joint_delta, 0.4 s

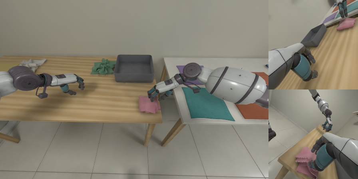R joints 87 59 -75 108 117 -54 -67, 595 -143 866, -1 24 -97, -11 96 24, 35, tips 21 31 153, 29 86 155, 6 86 154. L joints 114 83 -105 119 76 -30 -2, 637 364 905, 17 0 -98, -75 64 -13, 31, tips 22 -33 153, 30 -84 154, 6 -84 154. Torso joints 443. Base. Head 0 49. Camera 212 0 1395, 66 0 -75, 0 -100 0

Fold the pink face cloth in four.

R514498497508482493529501t500499500i500500500m500500500 L500500500500500500500501t500500500i500499500m500500500 B500500500
